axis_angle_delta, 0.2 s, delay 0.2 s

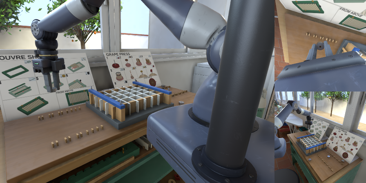R 517 417 139, 0 0 -100, 74 -67 0, 27. Base. Camera -182 360 317, 87 -40 -29, -42 -91 2

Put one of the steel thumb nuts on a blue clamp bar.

position: -6.6 -7.3 1.2; rotation: 0.00 0.00 1.00 32.1; gripper: 0.0
base: 0.0 0.0 0.0
